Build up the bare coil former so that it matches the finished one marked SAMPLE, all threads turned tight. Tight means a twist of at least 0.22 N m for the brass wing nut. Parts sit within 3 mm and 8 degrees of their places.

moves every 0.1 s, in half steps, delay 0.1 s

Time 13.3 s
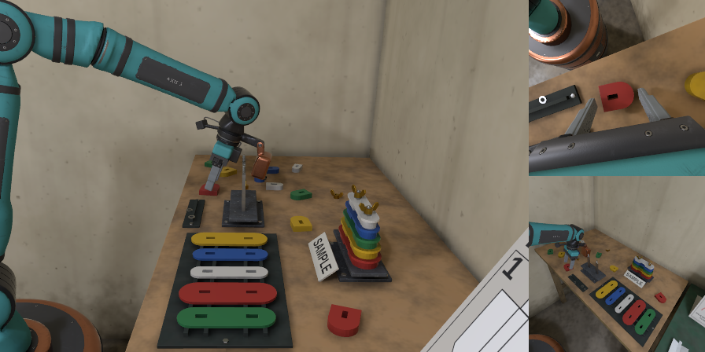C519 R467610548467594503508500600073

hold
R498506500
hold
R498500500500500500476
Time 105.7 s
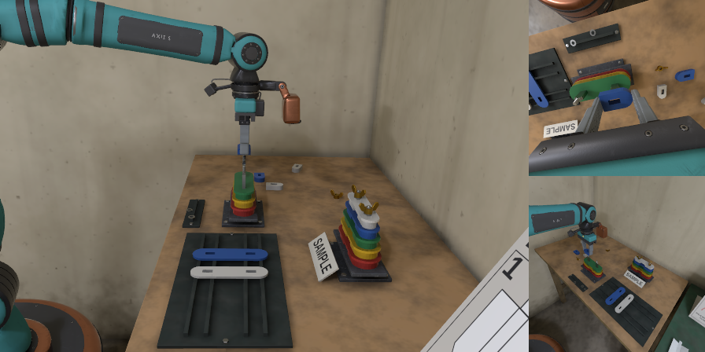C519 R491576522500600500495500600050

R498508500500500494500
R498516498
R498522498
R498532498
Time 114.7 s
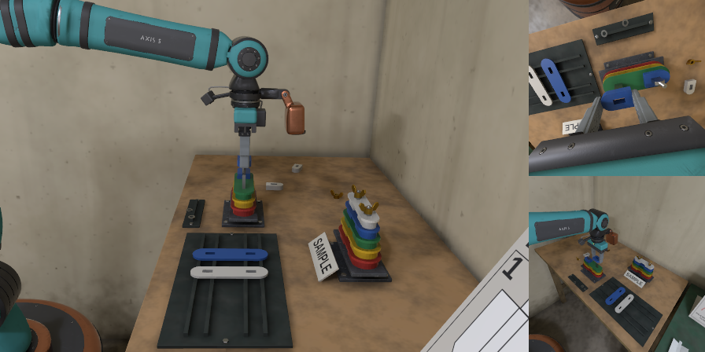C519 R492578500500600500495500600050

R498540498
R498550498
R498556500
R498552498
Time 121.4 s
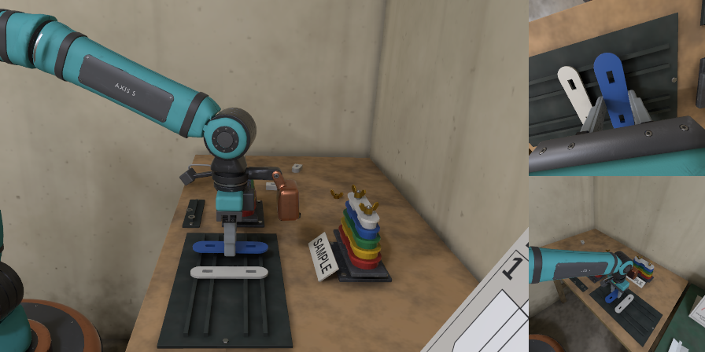C519 R488604454501600500502500600040

R501398558500568500500
R504396582500582502500
R503398601500590500500
R505408616500594500500
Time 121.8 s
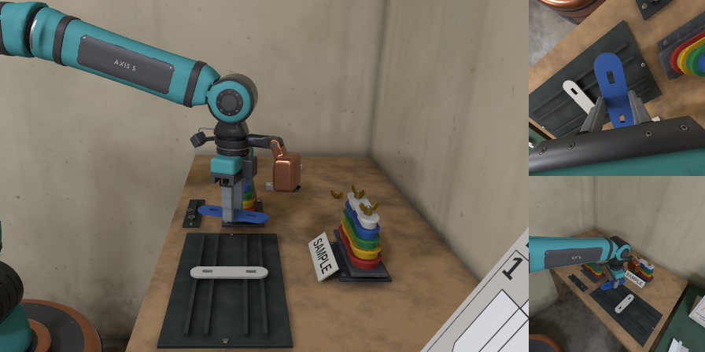C519 R489588465500600500542500591040

R505418625500596500500
R506430633503596501500
R506438638503596500500
R506452638503594500500
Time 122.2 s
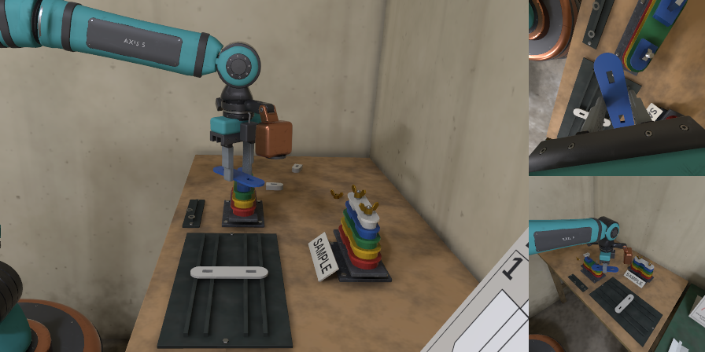C519 R490577486500600499582500557040

R505464633502588501500
R504480617502576501500
R503496599502562501500
R502512573502542500500
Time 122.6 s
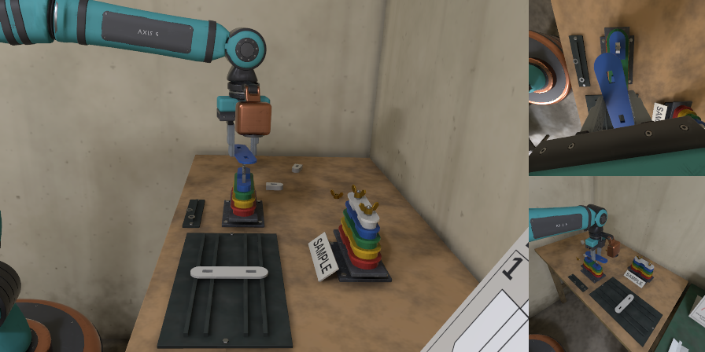C519 R491573505500600499599500517040

R500522547502526500500
R499524524
R499518510
hold
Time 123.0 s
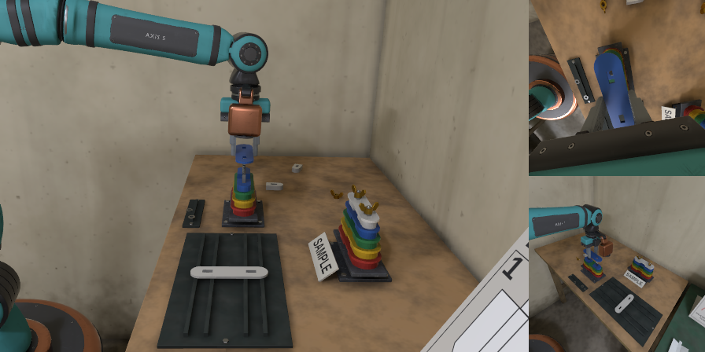C519 R491576511500600500600500506040

hold
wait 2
R498504498
R498512498
R496518498
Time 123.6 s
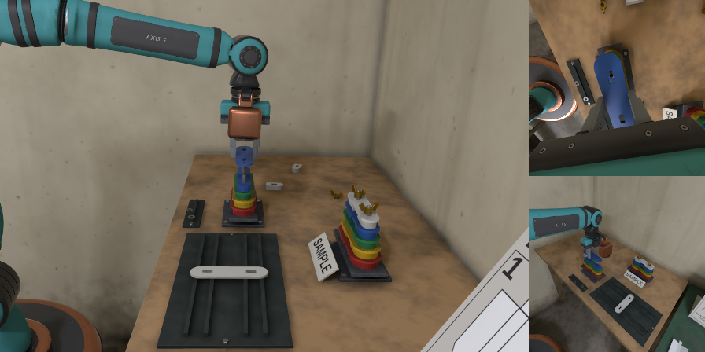C519 R491577511500600500600500505040

R498520498
R498526498
R498532498
R498540500
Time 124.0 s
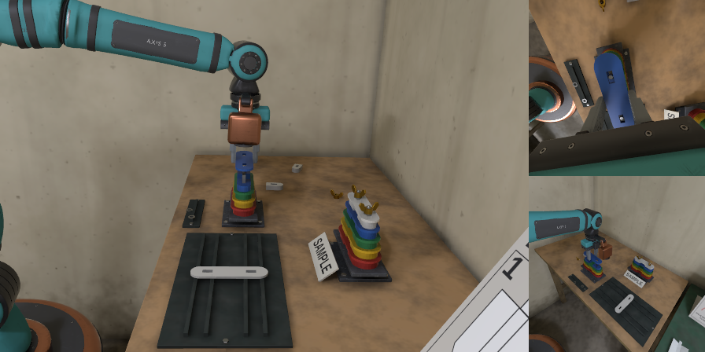C519 R491581511500600500600500505040

R498540500
R498536500
R498530498
R498516498
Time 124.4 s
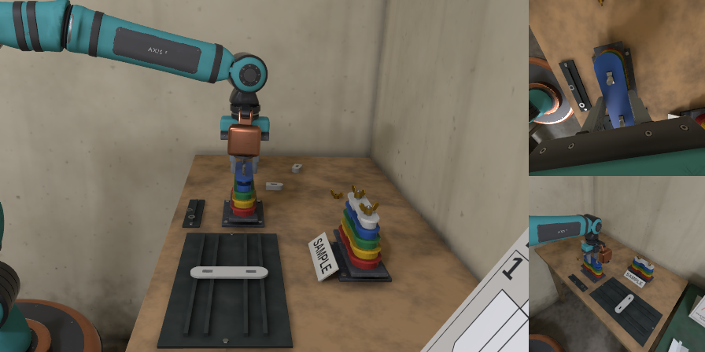C519 R491587511500600500600500505040

hold
hold
R498500498498500500500
hold
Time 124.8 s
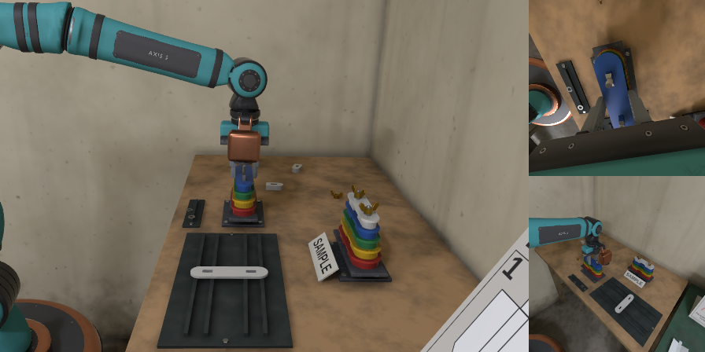C519 R491589511500600501600500505040

hold
R498500498498500500510
hold
hold
hold
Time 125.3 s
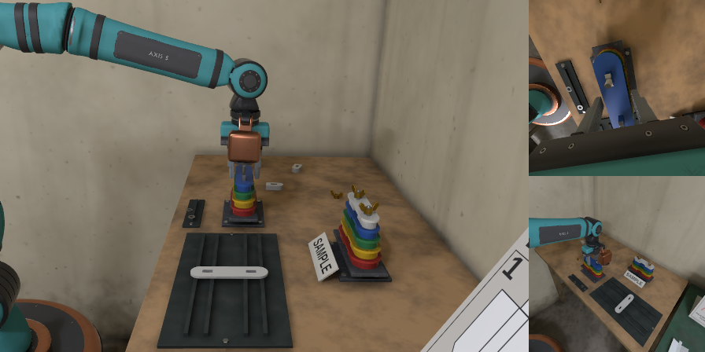C519 R491590511500600500600500505050

R496496500
R498486500
R498470500
R500442504
R505420514
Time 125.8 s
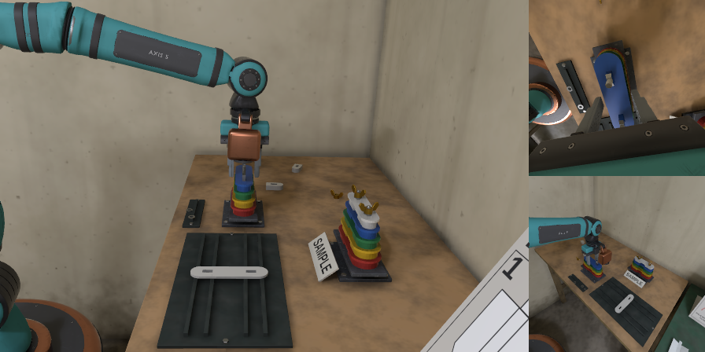C519 R491588511500600500600500505050

R516414541500502498500
R529426568500504500500
R539456594500504500500
R547488612500504500511
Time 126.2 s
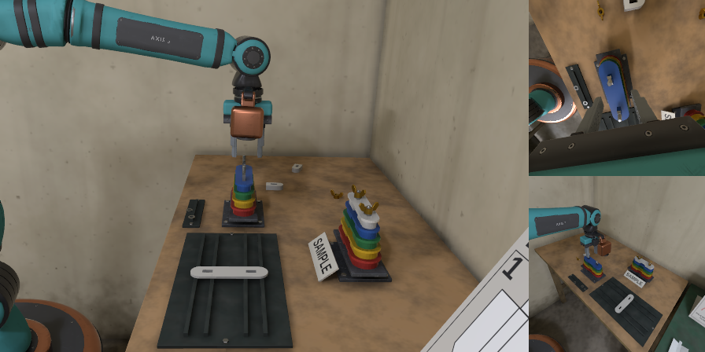C519 R494576516500600500600500504050

R550518620500504500500
R548540620502504500500
R545558615502504500500
R544570609502504500500
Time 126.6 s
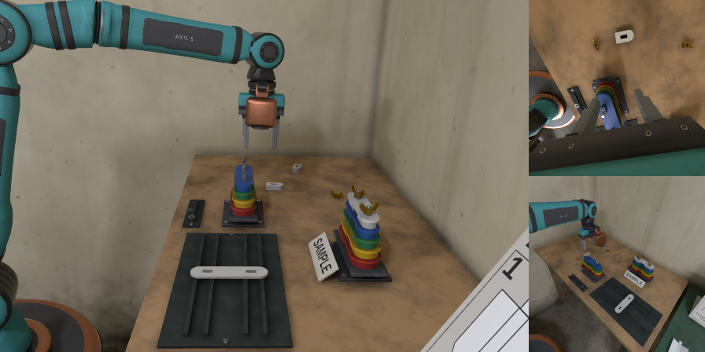C519 R502578537500600499600500502061

R541586599502504500500
R537594590502504500500
R528598570502504498500
R520594552500504498500
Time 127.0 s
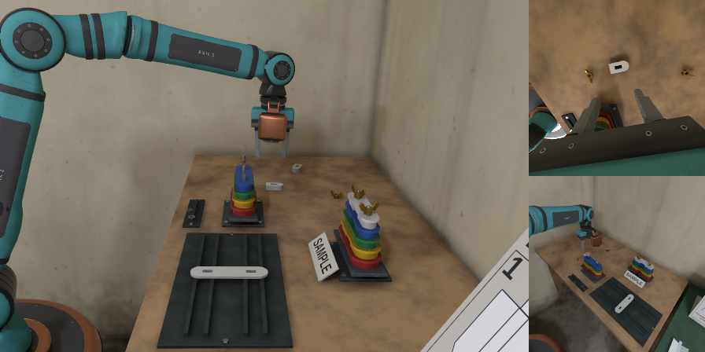C519 R509592553500600500600500499061

R510578530
R504558516
R500536506
R500520502
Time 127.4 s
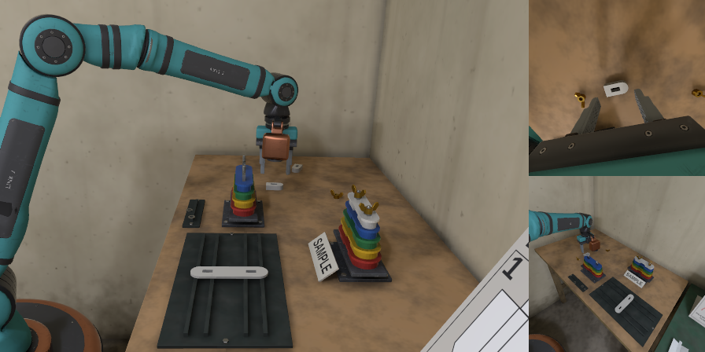C519 R511604558500600499600500498061

hold
hold
hold
hold
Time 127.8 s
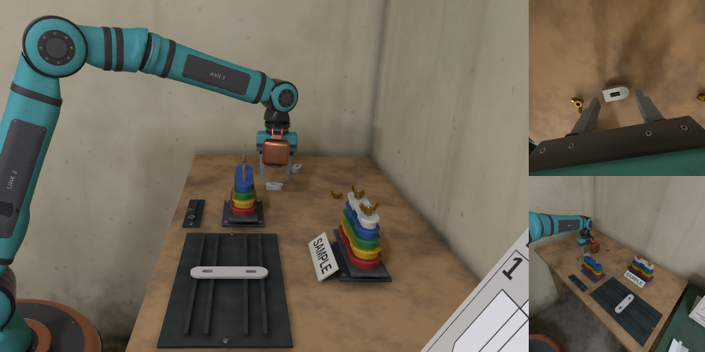C519 R512606558500600499600500498061

hold
hold
R498496498
R498496496
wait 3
R496506498
R496514496
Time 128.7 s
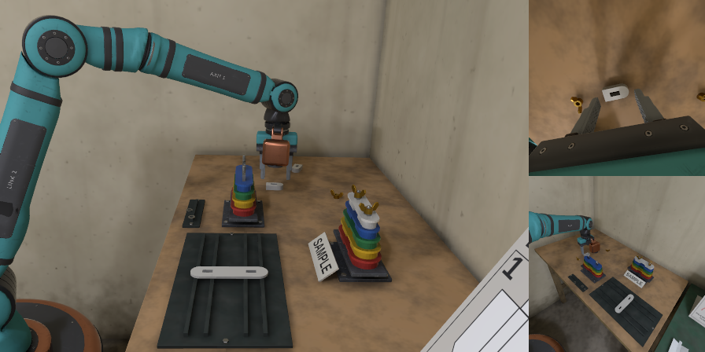C519 R512606558500600499600500498061

R496524496
R498528498
R498530498502500500500
R498524498
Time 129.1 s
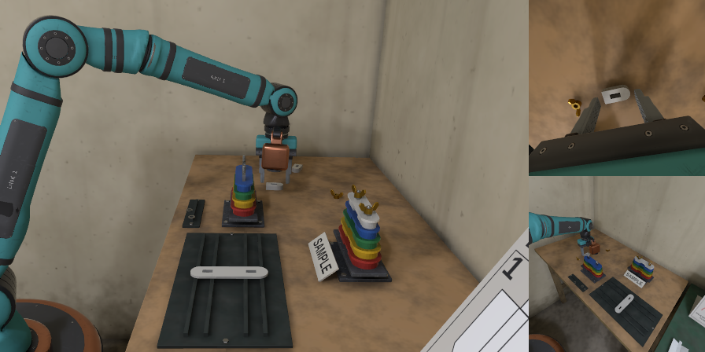C519 R511610558500600499600500498061

R498516498
R498506500500500500500
R498502500
R498498500500500500476
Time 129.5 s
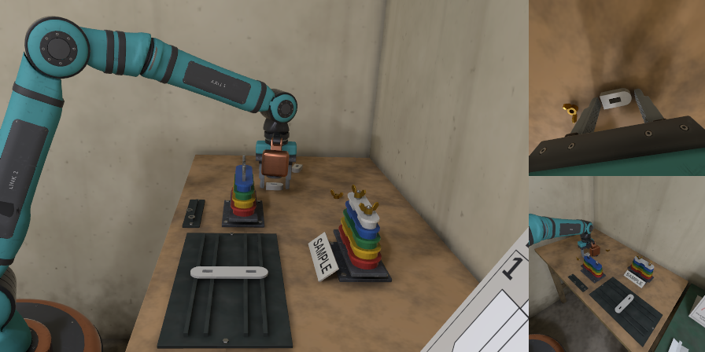C519 R511613558500600500600500498061

R498498498
hold
hold
hold
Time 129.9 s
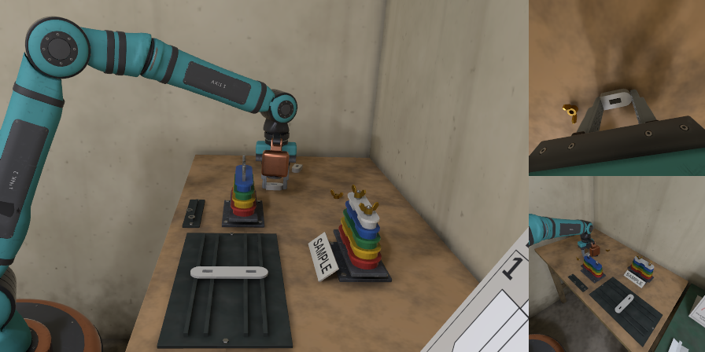C519 R511613558500600500600500498047

hold
R498486498
R498472498500498500500
R496452496500486500500
R494438492500472500500
R490424486500454500500
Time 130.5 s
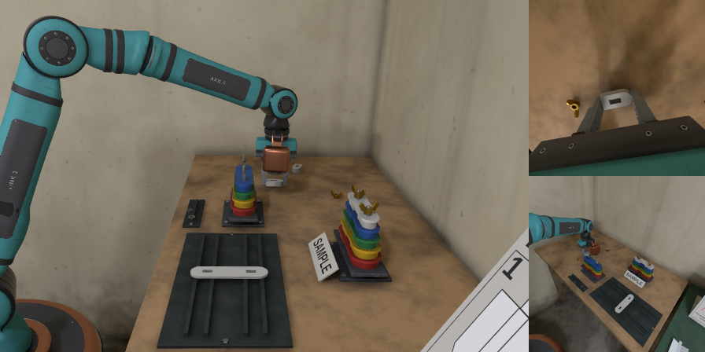C519 R511609557500600500600500502047

R485414477500440500500
R479408466500426500500
R474404454500418500500
R469406445500414500500
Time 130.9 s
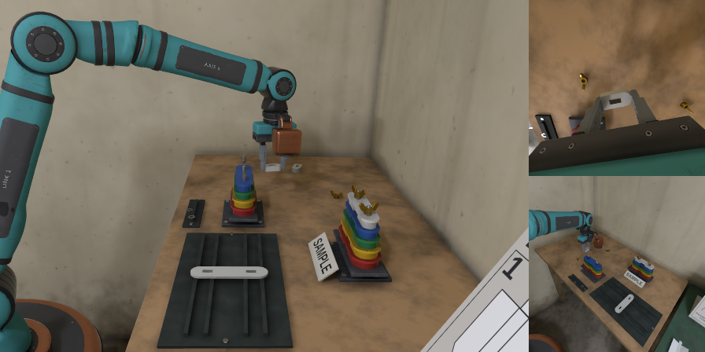C519 R509594553500600500592500540047

R462410437500412500500
R459418432500412500500
R456424426500412500500
R454432421500412500500
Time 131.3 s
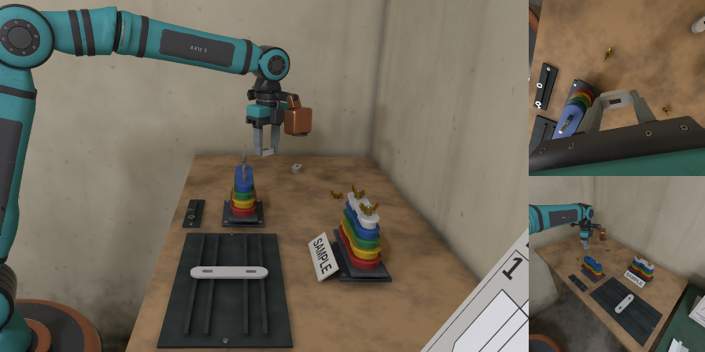C519 R504583544500600500567500574047

R452438418500412500500
R451448417500416500500
R453460420500422500500
R456478430500434500500
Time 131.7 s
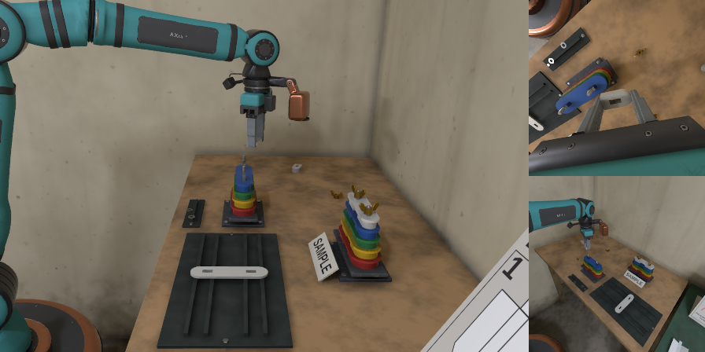C519 R497574532500600500525500597047

R463494440500448500500
R475510456500466500500
R483518473500480500500
R492518486
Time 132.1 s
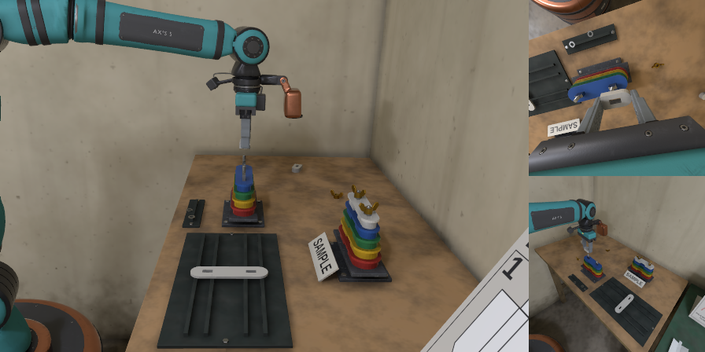C519 R491573523500600500498500600047

R494514494
hold
hold
R498498498
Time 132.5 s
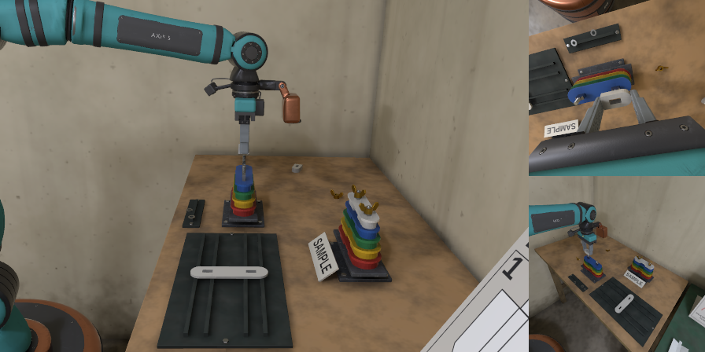C519 R491576522500600500495500600047

R498498498
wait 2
R498506498
R498514498
R500522498
R498528498
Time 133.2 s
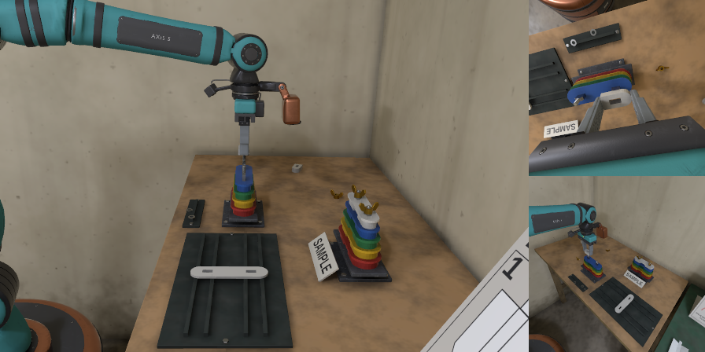C519 R491577522500600500495500600047

R498536500
R498542500
R498540500
R498534498
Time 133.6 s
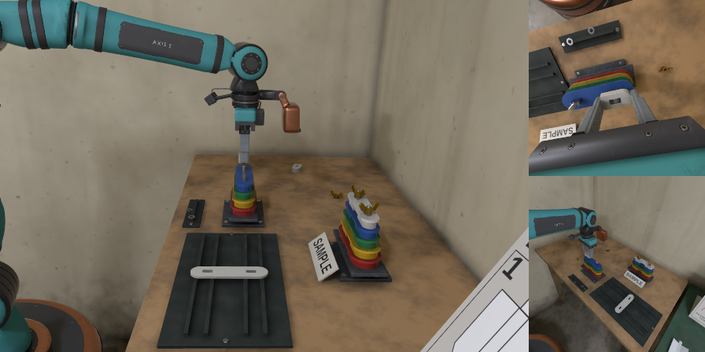C519 R491582522500600500495500600047

hold
R498510498
R498502498
hold
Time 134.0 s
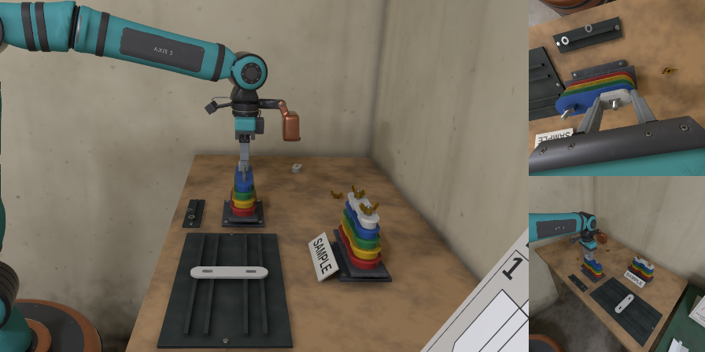C519 R491587522500600500495500600047

hold
R498498498500500500510
hold
hold
hold
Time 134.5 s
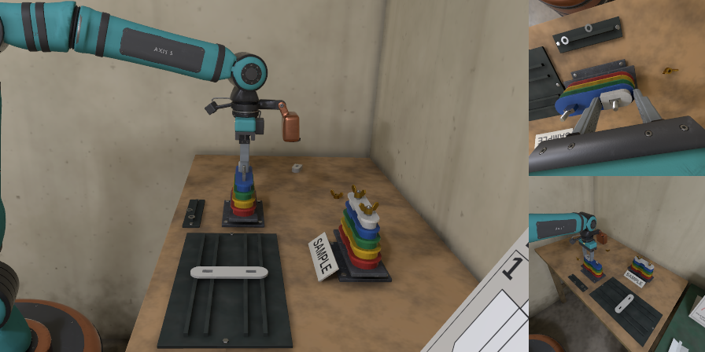C519 R491587522500600500495500600057

R496490500
R498476500
R498456500
R500434502
R509430520500502500500
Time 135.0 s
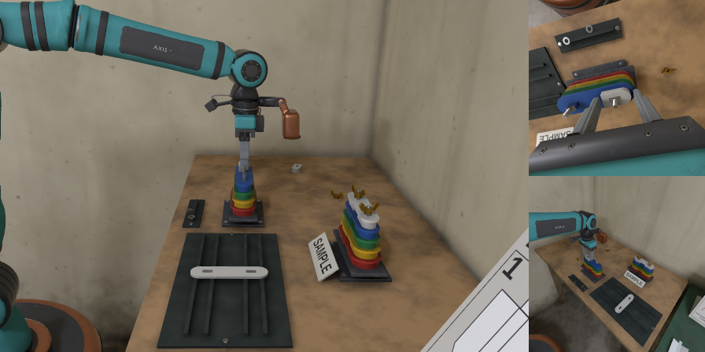C519 R491583522500600500495500600057

R524442551500506500500
R540466584500510500500
R552488608500512500500
R557506623500514500500
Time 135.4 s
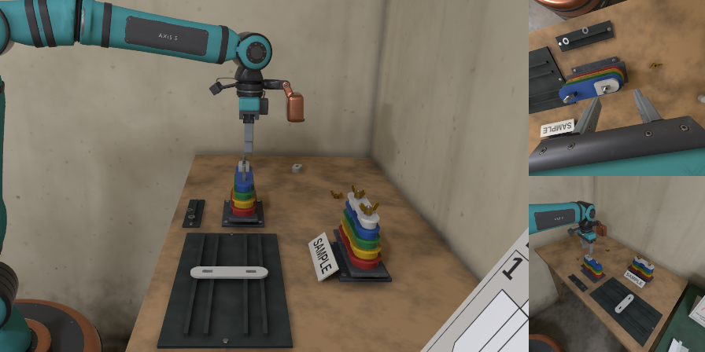C519 R494575528500600500498500600057

R561520630500516500500
R562530631500518498500
R561536632502518498500
R560540630502518498500
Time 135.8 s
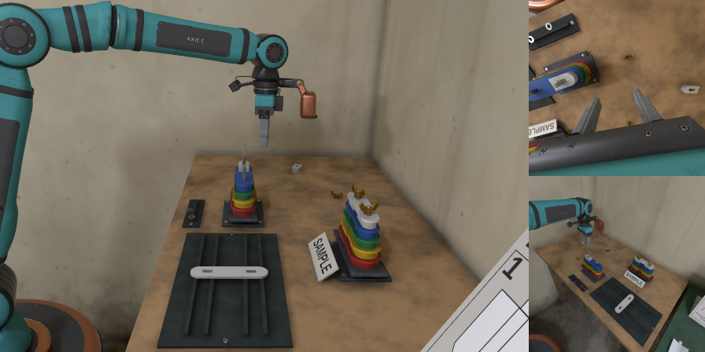C519 R504578548500600499506501600057

R562544629502516500500
R561548628502516500500
R560552627502518500500
R558554626502518500500
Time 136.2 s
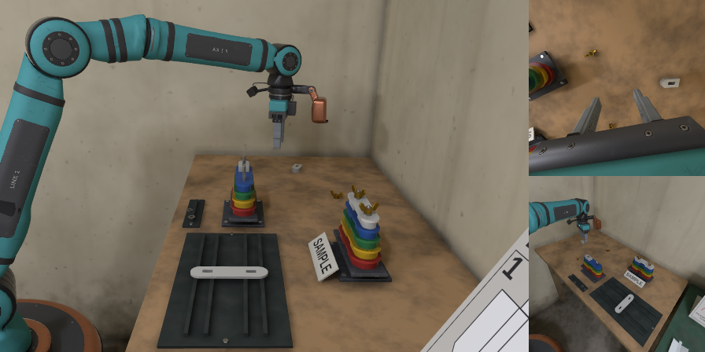C519 R514585569500600499516501599057

R559558623500518500500
R555564617500516500500
R550568607502514500500
R539564587502512499500
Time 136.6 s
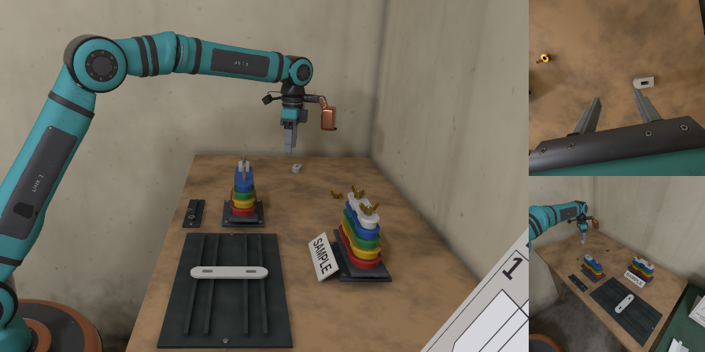C519 R524594589500600499525501597057

R526554557
R514540533
R505526515
R502514506
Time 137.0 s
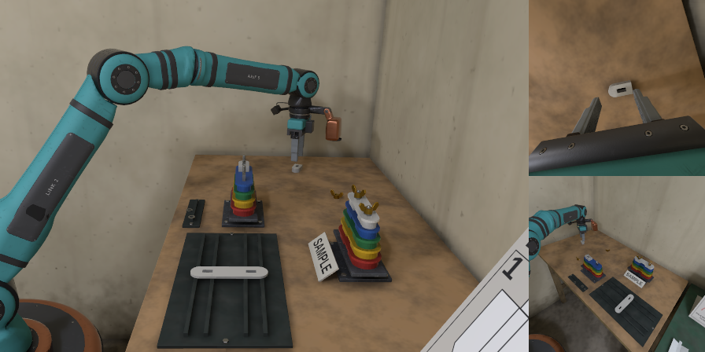C519 R529604600500600500530500595057

R500506500
hold
hold
hold
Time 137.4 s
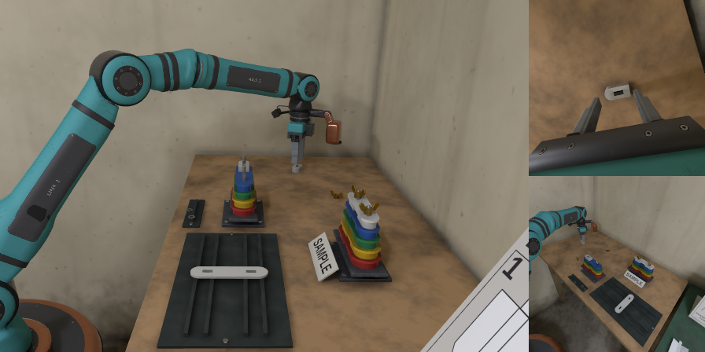C519 R530606601500600500530500595057

R498506501
R498514501
R498524501
R497530499
R497528499
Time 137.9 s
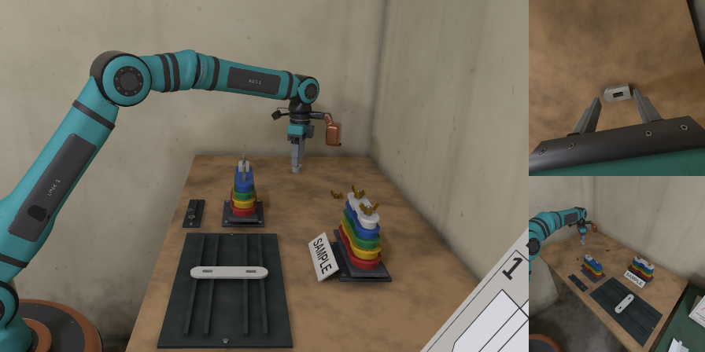C519 R530608601500600500530500595057

R497524499
R497514499
hold
R497500499
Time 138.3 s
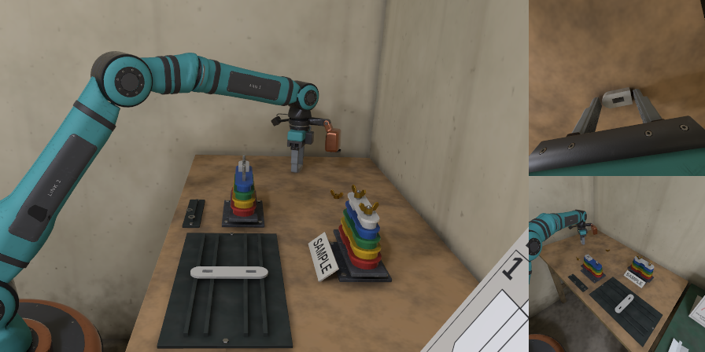C519 R530613601500600500530500595057

R497498499499500498479
hold
hold
hold
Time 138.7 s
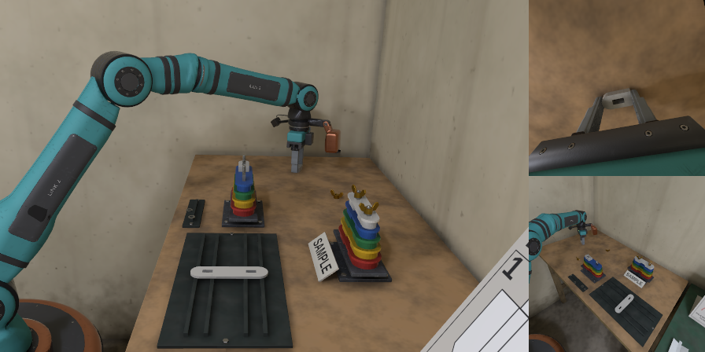C519 R530613601500600500530500595048

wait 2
R499484498
R499468496
R492442482
R483424461500498500500
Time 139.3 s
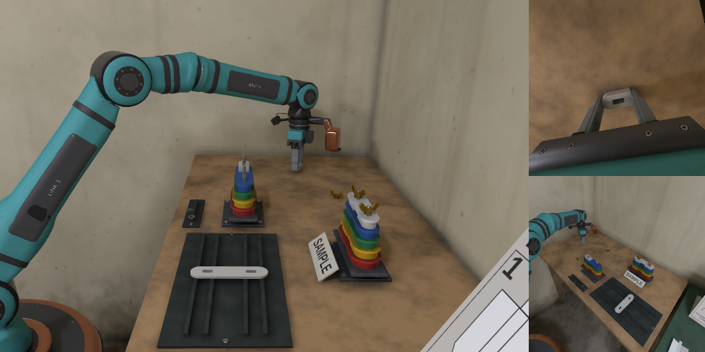C519 R530611601500600500530500595047

R472416431500494500500
R462416405500490500500
R455422386500486500500
R451428375500486500500
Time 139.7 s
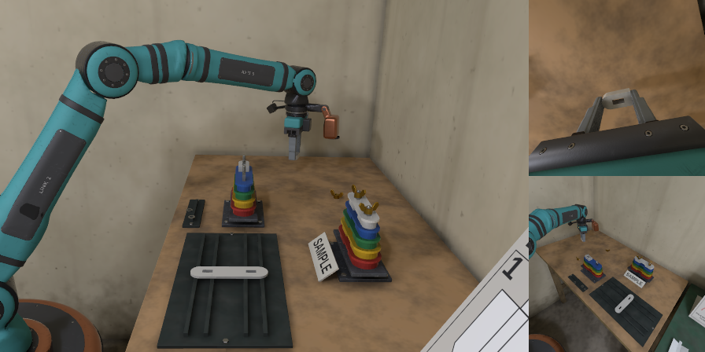C519 R526599590500600500527500596047

R451434370500486500500
R449440368500486500500
R447442366500486500500
R448446366498486500500
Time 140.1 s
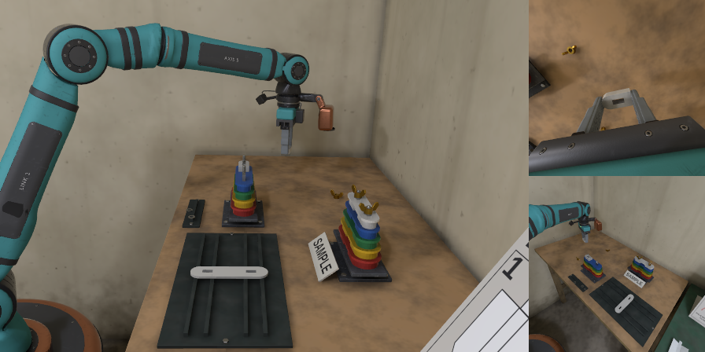C519 R517588568500600500518499598047

R446448364498486500500
R447452363498484500500
R445454362500484500500
R444456362500484500500
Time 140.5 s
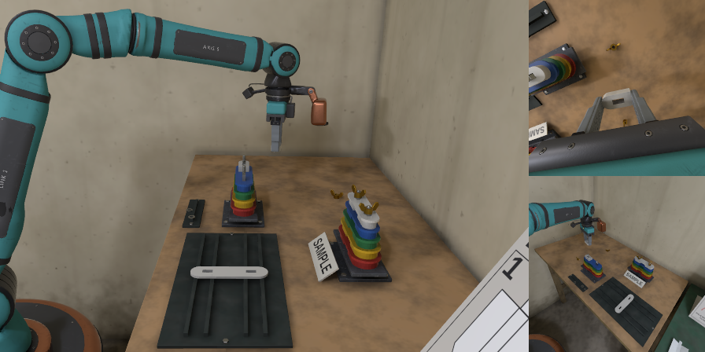C519 R509581546500600500510500600047

R446458361500486500500
R445462360498486500500
R446466361498486500500
R444472362498486500500
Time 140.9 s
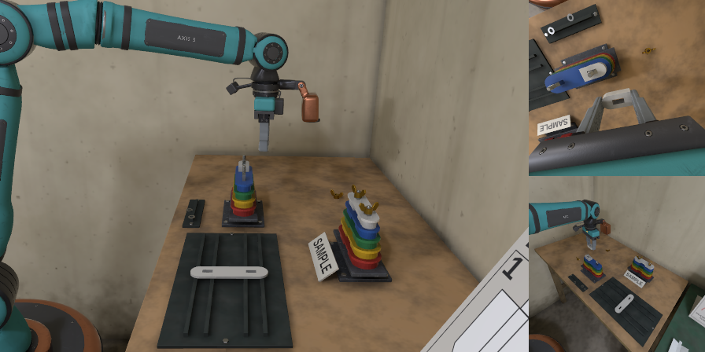C519 R501575524500600500502500600047

R447480367498488500500
R452490378500488500500
R464504405
R474514435
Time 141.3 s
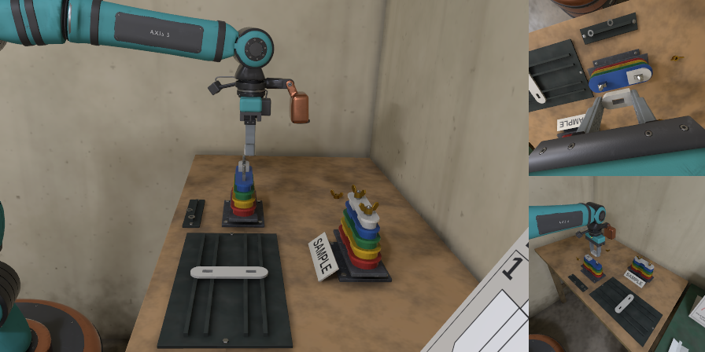C519 R494573507500600501496499600047

R486516465498498500500
R493514484
hold
hold
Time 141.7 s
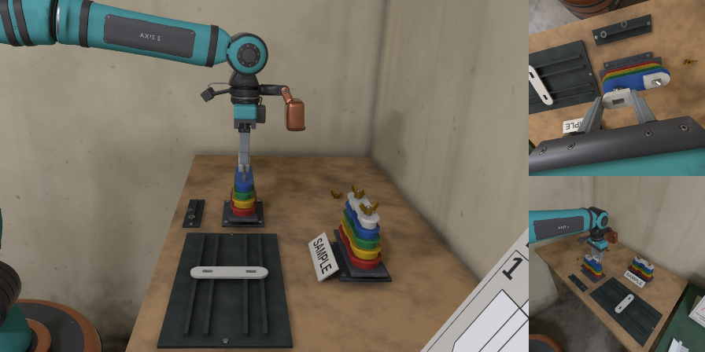C519 R492576501500600500495500600047

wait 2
R498506500
R496514500
R496524500
R498530498
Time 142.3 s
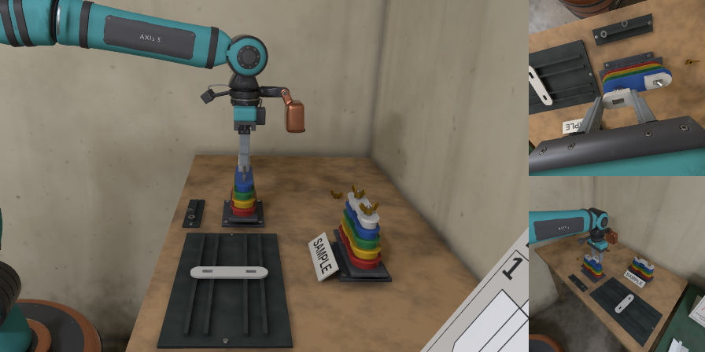C519 R492577501500600500495500600047

R498536498
R498542498
R498540500
R498534500
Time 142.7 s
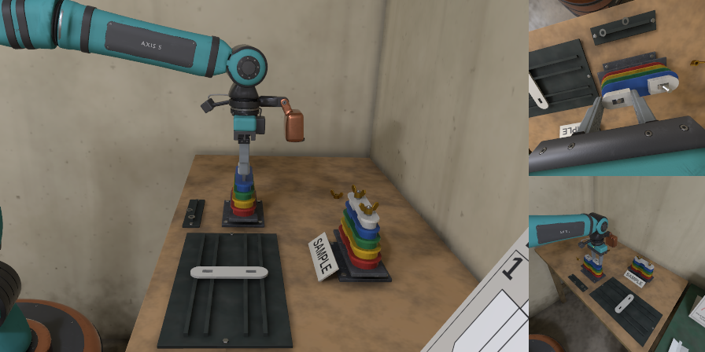C519 R492583500500600500495500600047

hold
R498516498
hold
hold
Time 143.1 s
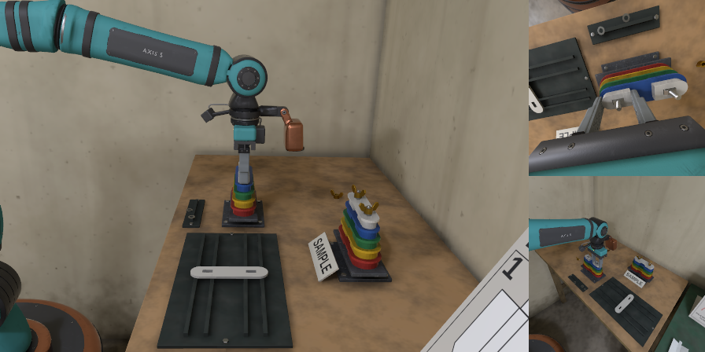C519 R492587501500600500495500600047

R498498498500500500510
hold
hold
R498498500
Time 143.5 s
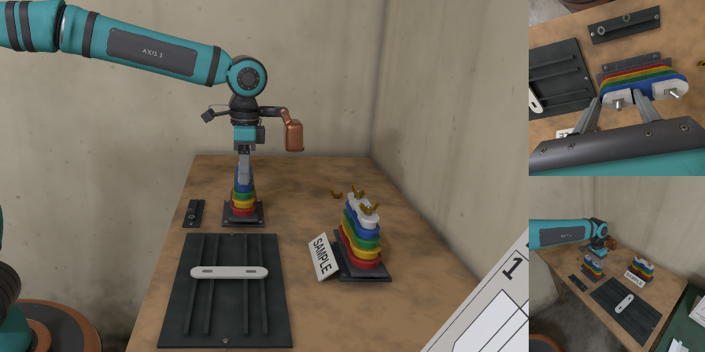C519 R492587500500600500495500600057

R496496500
R498486500
R498470500
R498446498
R496430492
R496430466
